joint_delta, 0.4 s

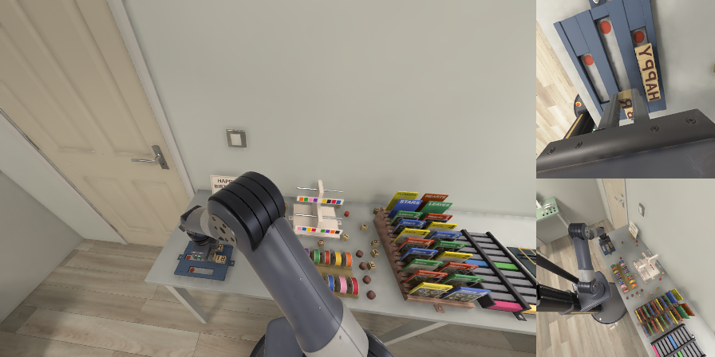R joints -56 49 80 0 51 -33, 336 416 55, 0 0 -100, 100 -1 0, 21. Torso joints 495. Base. Camera 25 164 729, 76 7 -65, 10 -100 0

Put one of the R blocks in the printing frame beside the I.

R502516506500477498479
